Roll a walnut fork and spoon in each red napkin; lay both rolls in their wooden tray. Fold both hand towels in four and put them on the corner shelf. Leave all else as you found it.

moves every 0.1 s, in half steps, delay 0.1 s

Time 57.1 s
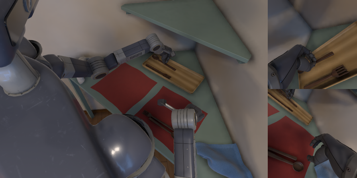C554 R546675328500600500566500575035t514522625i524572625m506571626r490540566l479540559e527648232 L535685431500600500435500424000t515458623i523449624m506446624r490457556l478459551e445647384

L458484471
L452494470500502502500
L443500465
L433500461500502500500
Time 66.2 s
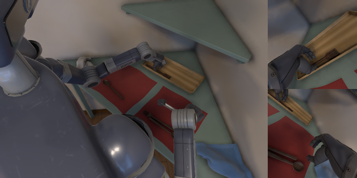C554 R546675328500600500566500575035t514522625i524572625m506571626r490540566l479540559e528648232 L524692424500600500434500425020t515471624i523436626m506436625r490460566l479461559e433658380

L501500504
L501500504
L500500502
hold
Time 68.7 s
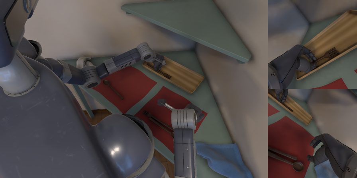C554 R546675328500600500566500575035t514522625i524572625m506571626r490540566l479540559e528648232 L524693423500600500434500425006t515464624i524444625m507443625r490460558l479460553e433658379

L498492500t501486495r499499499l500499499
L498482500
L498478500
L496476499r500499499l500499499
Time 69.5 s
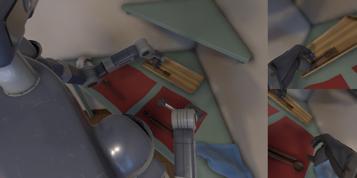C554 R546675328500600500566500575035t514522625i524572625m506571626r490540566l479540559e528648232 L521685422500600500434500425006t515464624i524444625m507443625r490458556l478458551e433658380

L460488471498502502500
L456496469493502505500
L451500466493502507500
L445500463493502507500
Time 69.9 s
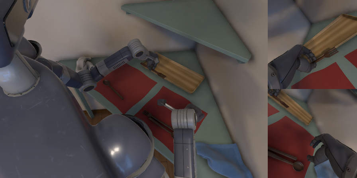C554 R546675328500600500566500575035t514522625i524572625m506571626r490540566l479540559e528648232 L512683415498600497434496425006t515464624i524444625m507443625r490458556l478458551e428662377

L439500462493502507500
L435500460493502507500e465520478
L434500457493502507500
L434500457493504507500
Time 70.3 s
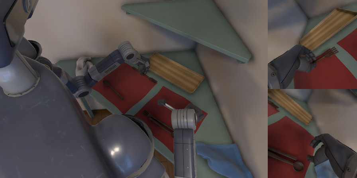C554 R546675328500600500566500575035t514522625i524572625m506571626r490540566l479540559e528648233 L499683406493599493433490426006t515464624i524444625m507443625r490458556l478458551e421666371

L434500457493504507500
L436502458493502507500
L439502460493502507500
L445500463493502507500
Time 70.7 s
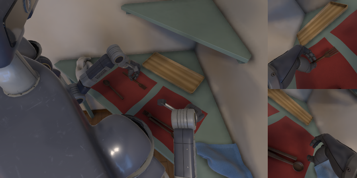C554 R546675328500600500566500575035t514522625i524572625m506571626r490540566l479540559e528648233 L485683397488599488432483429006t515464624i524444625m507443625r490458556l478458551e413671362

L452500468493502507500
L458502471493502507500
L462506474495502503500
L466510474
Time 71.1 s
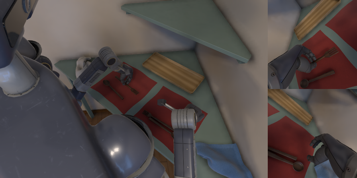C554 R546675328500600500566500575035t514522625i524572625m506571626r490540566l479540559e528648233 L476683390484597484432477430006t515464624i524444625m507443625r490458556l478458551e409673355

L467516477
L471522479
L478522482
L485520490500500502500
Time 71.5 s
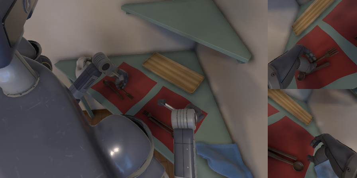C554 R546675328500600500566500575035t514522625i524572625m506571626r490540566l479540559e528648233 L468688385484597483432476431006t515464624i524444625m507443625r490458556l478458551e404674344

L491516494
L496512497
L498510500
L498508500
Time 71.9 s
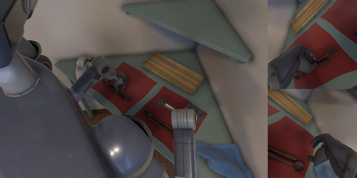C554 R546675328500600500566500575035t514522625i524572625m506571626r490540566l479540559e528648233 L467691384483597483432476431006t515464624i524444625m507443625r490458556l478458551e402674338

L498506498
L498504498
hold
L498502500
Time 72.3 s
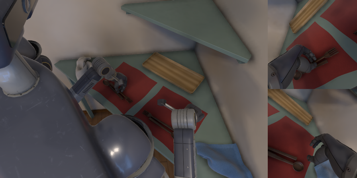C554 R546675328500600500566500575035t514522625i524572625m506571626r490540566l479540559e528648233 L467692383483597483432476431006t515464624i524444625m507443625r490458556l478458551e402674337

L498500500500500498500
hold
hold
Lt501490497i499505499m499505498r500499500
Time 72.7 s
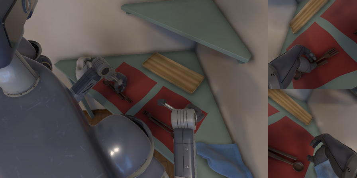C554 R546675328500600500566500575035t514522625i524572625m506571626r490540566l479540559e528648233 L467692383484597483432476431006t515464624i524444625m507443625r490458556l478458551e402674337

L498498500t500497499i500502499m500502499
Lt500501500i500499500m500499500r500501500
L498498500t500502500i500498500m500498500r500501500
L498490500t500503500i500496500m500496500
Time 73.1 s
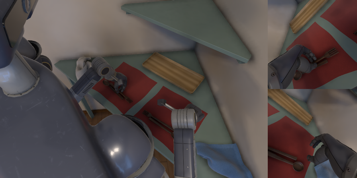C554 R546675328500600500566500575035t514522625i524572625m506571626r490540566l479540559e528648233 L467692383484597483432476431009t515466624i524443625m507442625r490458556l478458551e402674337

L500482500
L500478502i500496500m500497500r500501502l500501502
L499476504t500503500i500495500m500496500r500501503l500501503
L501476506505504495500t500505500i499494500m500494500r500501507l501502506
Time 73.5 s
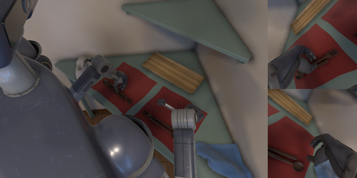C554 R546675328500600500566500575035t514522625i524572625m506571626r490540566l479540559e528648233 L467688384484597483432476431015t515468624i524439625m506439625r490459557l478458552e403674339

L501476508509508491500l500501503
L498476512510510489500l501502504
L499476516510510487500i500499500r500500502l501501503
L499476522510510487500r500500502
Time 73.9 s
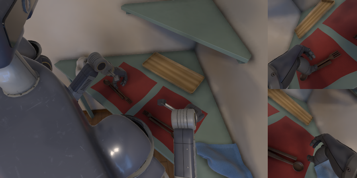C554 R546675328500600500566500575035t514522625i524572625m506571626r490540566l479540559e528648233 L468683386489599490426485434025t515473624i523434625m507433625r490460563l478461557e403674340

L498476528510508487500r500500502l500500502
L499476532510508487500r500500502
L499478532510510489500
L499486520507506493500
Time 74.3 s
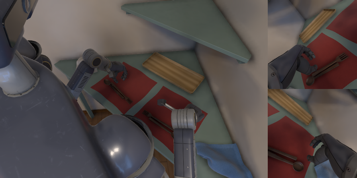C554 R546675328500600500566500575035t514522625i524572625m506571626r490540566l479540559e528648233 L469678393498600498421497439025t515473624i524433625m507433625r490460566l478461559e403674340

hold
L498498500
hold
hold
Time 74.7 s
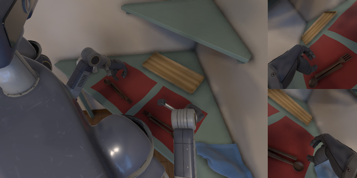C554 R546675328500600500566500575035t514522625i524572625m506571626r490540566l479540559e528648233 L469677395500600500420500440025t515473624i524433625m507433625r490460566l478461559e404674340

B498502500
B489508500
B477517499
B466526499
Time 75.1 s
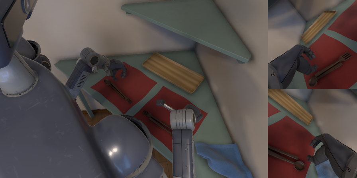C554 R545675328500600500566500575035t514522625i524572625m506571626r490540566l479540559e525648232 L468677395499600500420499440025t515473624i524433625m507433625r490460566l478461559e401674340

B459532498
B456535498
B458534498
B464529499
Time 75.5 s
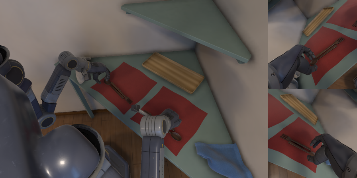C554 R519674321500600500567499575035t514522625i524572625m506571626r490540566l479540559e504648227 L442677389500600500420500440025t515473624i524433625m507433625r490460566l478461559e381674335

B472521499
B483512500
hold
hold
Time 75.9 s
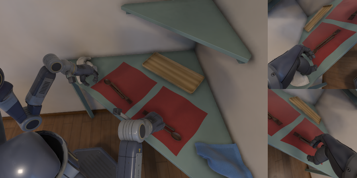C554 R506674319501600500567499574035t514522625i524572625m506571626r490540566l479540559e488648224 L429677386500600500420500440025t515473624i524433625m507433625r490460566l478461559e365674333

hold
hold
hold
hold
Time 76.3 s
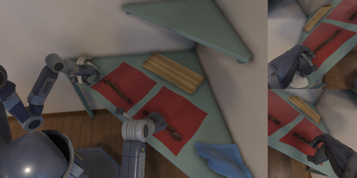C554 R508675319500600500567500575035t514522625i524572625m506571626r490540566l479540559e489648224 L431677387500600500420500440025t515473624i524433625m507433625r490460566l478461559e365674333

hold
hold
hold
hold
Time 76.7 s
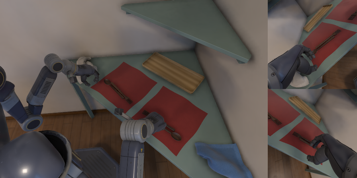C554 R507675319500600500567500575035t514522625i524572625m506571626r490540566l479540559e488648224 L431677387500600500420500440025t515473624i524433625m507433625r490460566l478461559e365674333

R476498523500496500500t501505500i500495500m500495500 L498500500
R454500545500494500500 L500500500
R449502555500492500500i500499500m500499500 L502502502
R451504553500492500500t500508498i500498499m500497498r500500499l500500499 L501502504
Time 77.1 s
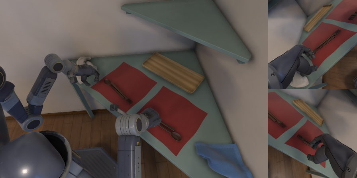C554 R501675325500600500564500577027t515526625i524568625m506567626r490540566l479540559e491650229 L431677387500600500420500440025t515473624i524433625m507433625r490460566l478461559e365674333

R454506549500492500500t500501500i500499500m500499500r500501500l500499500 L501502504
R456506546500492500500t500499500m500499500 L502504502
R457506544500492500500l500500501e516508553 L502504502
R459508542500492500500e514506551 L503506505
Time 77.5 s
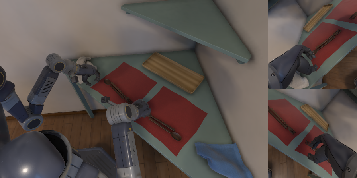C554 R492676336500600500559500580024t515528624i524567625m506567625r490541566l479539559e495653242 L432678388500600500420500440025t515473624i524433625m507433625r490460566l478461559e365674333

R461510542500492500500e509506548 L503506505
R463512541502492500500r500499500e503508545 L503508505
R464512539502490500500 L503508505
R466512537500492498500 L503508505
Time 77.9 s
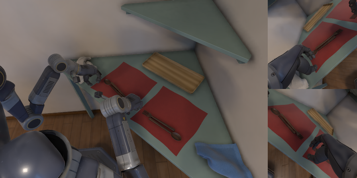C554 R485679345500600500555500584025t515527624i524567625m506567625r490541566l479539560e497655253 L433680389500600500420500440025t515473624i524433625m507433625r490460566l478461559e366674334

R468512535500492500500 L505510505
R468516534500492500500 L505512505
R468520534 L505518507
R469526532 L507526507
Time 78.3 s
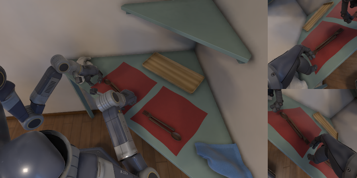C554 R477683354500600499549501587025t515527624i524567625m506567625r490540566l479539560e497656262 L434682391500600500420500440025t515473624i524433625m507433625r490460566l478461559e366675334

R474530526502500500500 L507530507
R480532521e494504513 L505530507
R490526511 L501526504
R498520502 L500522500
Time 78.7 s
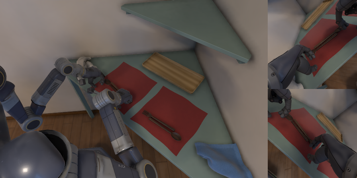C554 R472689359500600500549500587025t515527624i524567625m506567625r490540566l479539560e494658268 L436689392500600500420500440025t515473624i524433625m507433625r490460566l478461559e365675332

R498516498 L498518498
R498512498 L498512498
R498508498 L498506500
hold
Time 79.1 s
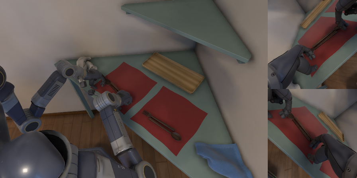C554 R472693359500600500549500587025t515527624i524567625m506567625r490540566l479539560e493659267 L436693392500600500420500441025t515473624i524433625m507433625r490460566l478461559e364674329

hold
R500498500
hold
hold
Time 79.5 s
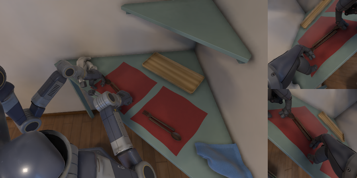C554 R472693359500600500549500587025t515527624i524567625m506567625r490540566l479539560e493659267 L436693392500600500420500440025t515473624i524433625m507433625r490460566l478461559e364674329

R500498498 L500500498
hold
L500498498
hold
hold
